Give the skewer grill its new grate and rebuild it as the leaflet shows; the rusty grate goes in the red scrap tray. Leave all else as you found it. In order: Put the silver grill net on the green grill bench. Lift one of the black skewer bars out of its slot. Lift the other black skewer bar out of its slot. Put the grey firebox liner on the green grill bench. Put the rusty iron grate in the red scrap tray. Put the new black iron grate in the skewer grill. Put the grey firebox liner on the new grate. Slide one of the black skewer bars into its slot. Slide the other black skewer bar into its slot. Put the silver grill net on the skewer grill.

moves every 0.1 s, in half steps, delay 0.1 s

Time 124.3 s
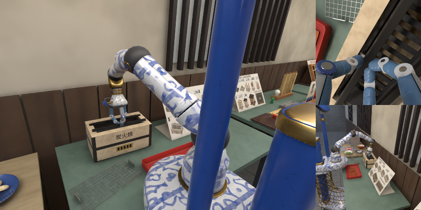C523 R457617461513596474450529582006t500483646i506506644m494506644e485527411

R495504503513500505500
R497500493522500513500m512491491
R500498492525500516500
R504498493522500513500
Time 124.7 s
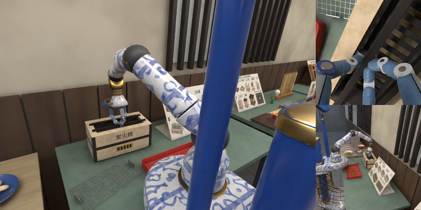C523 R456618461508598484449518584006t500482647i506505644m494505644e485521404

R505498495513500507500
hold
hold
R500502498i488491491
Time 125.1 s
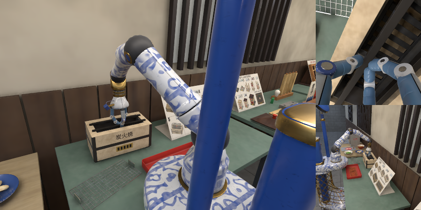C523 R456618461504600492449509585006t500483647i506505644m495505644e486518401

Rt500511495i493494495m506494495
Rt500503498i504500500m496500500
Rt500498500i511504503m489504503
Rt500497500i513505503m488505503
R500500500t500497500i512504503m488504503
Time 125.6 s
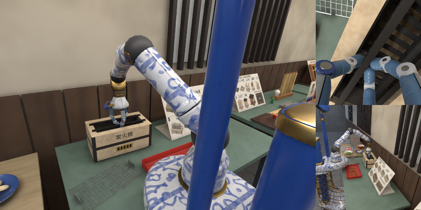C523 R456618461504600492449509585014t500481646i511508645m489508645e486518401

Ri506502501m493502501
Ri501500500m498500500
Rt500498501m501500500
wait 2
R500478500i499500500
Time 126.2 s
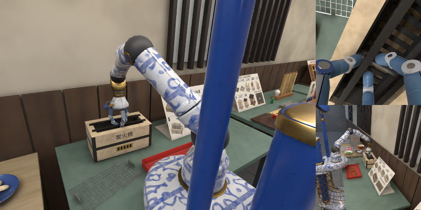C523 R456618461504600492449509585026t500480646i519510647m481511647e486518401

R502458498
R512448490502490502500
R521448480503478505500t500501500
R534462466506460509500
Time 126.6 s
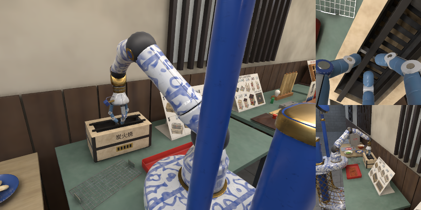C523 R457611460503600492446508584026t500478647i518510647m482511647e489514399

R544480458510442512500
R546494455509434514500
R546502454509434514500
R544512456509434514500
